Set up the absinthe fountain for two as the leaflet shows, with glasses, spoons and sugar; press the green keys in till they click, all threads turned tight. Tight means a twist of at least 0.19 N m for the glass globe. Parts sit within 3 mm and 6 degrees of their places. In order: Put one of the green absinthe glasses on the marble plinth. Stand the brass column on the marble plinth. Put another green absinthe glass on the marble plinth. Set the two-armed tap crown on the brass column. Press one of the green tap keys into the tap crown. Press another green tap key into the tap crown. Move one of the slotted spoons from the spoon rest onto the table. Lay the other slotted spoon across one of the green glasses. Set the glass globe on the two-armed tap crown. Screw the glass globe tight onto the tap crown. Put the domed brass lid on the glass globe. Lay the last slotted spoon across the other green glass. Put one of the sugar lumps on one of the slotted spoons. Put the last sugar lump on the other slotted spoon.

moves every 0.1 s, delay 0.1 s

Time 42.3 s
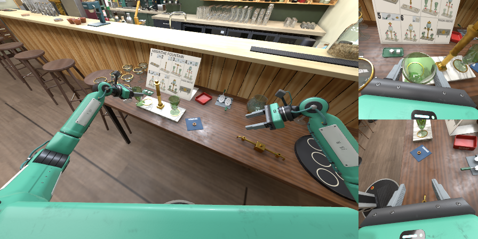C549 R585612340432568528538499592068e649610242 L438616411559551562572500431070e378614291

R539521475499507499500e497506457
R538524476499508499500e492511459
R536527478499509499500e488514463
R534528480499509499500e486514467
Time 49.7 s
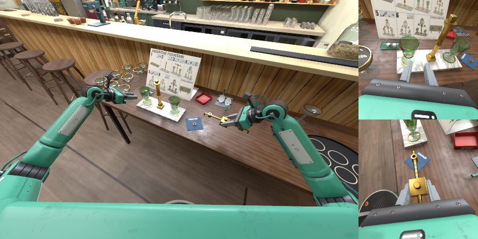C549 R557618350441571538555500584040e633625261 L436612395559552562572500431030e367612280

R456481519500498501500e466503545
R455480519e463501545
R455481518501499500500e464497543 L500499499
R455481518501499500500e463494540
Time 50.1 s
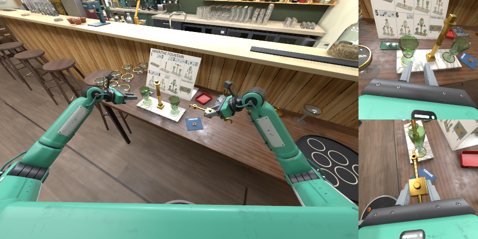C549 R538610359440571537553501585040e619626281 L436612394559552562572500431030e367612279

R455481518
R454480519501499501500
R455481519500498500500
R455481518
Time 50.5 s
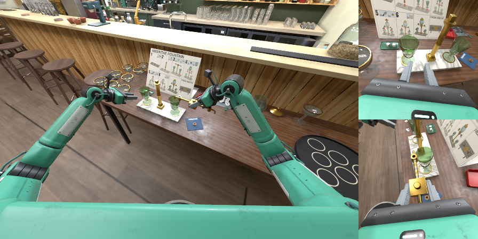C549 R517603368440571537552500586040e603622298 L436612394559552562572500431030e368612279

R455481518501499501500e459485528
R455481519501499501500e458484525
R455481519e459480524
R455480519501499500500e460478522
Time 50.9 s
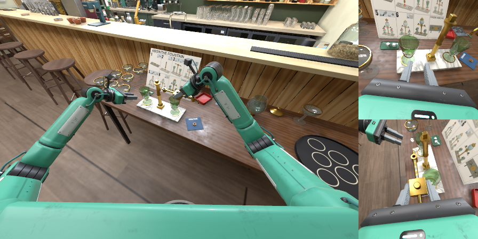C549 R497595377439571535550500587040e586614311 L436612394559552562572500431030e368612279

R456481519
R455480519500499501500
R458481518500499501500
R464483516501499501500
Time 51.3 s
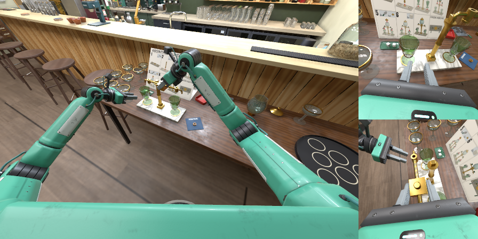C549 R477587386439571534549500587040e569603320 L436612394559552562572500431030e368612279

R472487512501499501500
R486492506
hold
hold
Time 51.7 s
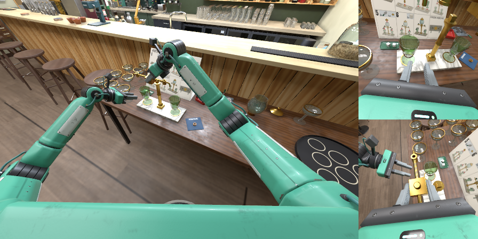C549 R464582392438571533547500588040e558594324 L437612394559552562572500431030e368612279

hold
hold
hold
R502499499 L501499499
R503499499
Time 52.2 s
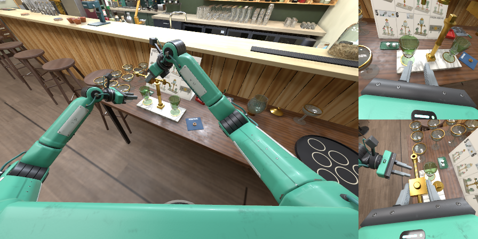C549 R464582392438571533547500588040e558595323 L436612394559552562572500431030e368612279

hold
R502498498
hold
hold
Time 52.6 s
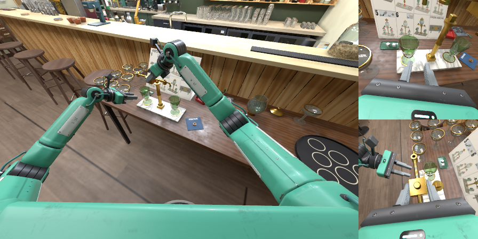C549 R465583392438571533547500588040e558595323 L436612394559552562572500431030e368612279

R503499505e496499500
R506501513e495497501
R508503518
R509504521
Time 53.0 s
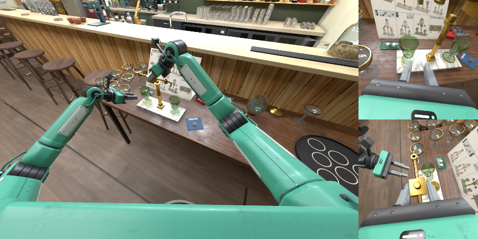C549 R466584396438571533547500588040e558595324 L436612394559552562572500431030e368612279

R508504520
R507504516
R505504511
R504504507
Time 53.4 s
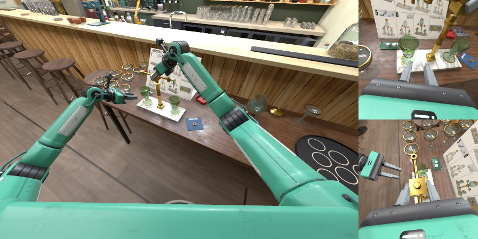C549 R469586404438571533547500588040e557592324 L437612394559552562572500431030e368612279

hold
hold
hold
hold
R501499499
